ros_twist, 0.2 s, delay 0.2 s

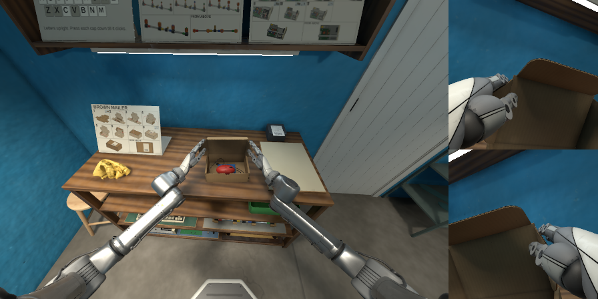R 632 -91 952, 39 80 -46, 88 -18 44, 40, tips 30 105 101, 27 156 103, 5 166 110, -19 157 105. L 636 83 953, 33 -82 -46, -89 -11 -44, 39, tips 30 -104 101, 27 -157 102, 7 -162 115, -19 -157 105. Base. Head 1 43. Camera 137 1 1505, 73 1 -69, 1 -100 0

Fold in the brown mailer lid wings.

right_twist: {linear: {x: 0.000, y: 0.000, z: 0.000}, angular: {x: 0.00, y: 0.00, z: 0.00}}
right_gripper: {position: 0.037}
right_thumb: {thumb_x: 0.000, thumb_y: 0.000, thumb_z: 0.000}
right_index: {index_x: 0.000, index_y: 0.000, index_z: 0.000}
right_middle: {middle_x: 0.000, middle_y: 0.000, middle_z: 0.000}
right_ring: {ring_x: 0.000, ring_y: 0.000, ring_z: 0.000}
left_twist: {linear: {x: 0.000, y: 0.000, z: 0.000}, angular: {x: 0.00, y: 0.00, z: 0.00}}
left_gripper: {position: 0.038}
left_thumb: {thumb_x: 0.000, thumb_y: 0.000, thumb_z: 0.000}
left_index: {index_x: 0.007, index_y: 0.008, index_z: 0.008}
left_middle: {middle_x: -0.004, middle_y: -0.008, middle_z: -0.011}
left_ring: {ring_x: 0.000, ring_y: 0.000, ring_z: 0.000}
cmd_vel: {linear: {x: 0.000, y: 0.000}, angular: {z: 0.00}}
head: {pan: 0.00, tilt: 0.00}
